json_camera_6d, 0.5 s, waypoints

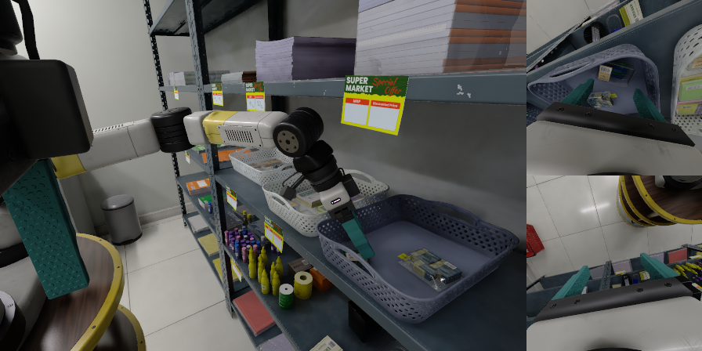R -113 89 134, 5 94 35, -49 -28 82, 110. L 205 130 539, 54 81 24, 11 -35 93, 87. Camera 380, -5 -94 -35
{"right": {"position": [-0.113, 0.089, 0.134], "rotation": [-0.870, 0.212, -0.445, -0.490, -0.282, 0.825], "gripper": 0.110}, "left": {"position": [0.205, 0.130, 0.539], "rotation": [-0.837, 0.470, 0.281, 0.112, -0.355, 0.928], "gripper": 0.087}}

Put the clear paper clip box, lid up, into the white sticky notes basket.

{"right": {"position": [-0.114, 0.089, 0.134], "rotation": [-0.870, 0.212, -0.445, -0.491, -0.281, 0.825], "gripper": 0.110}, "left": {"position": [0.212, 0.148, 0.543], "rotation": [-0.866, 0.412, 0.282, 0.136, -0.348, 0.928], "gripper": 0.090}}
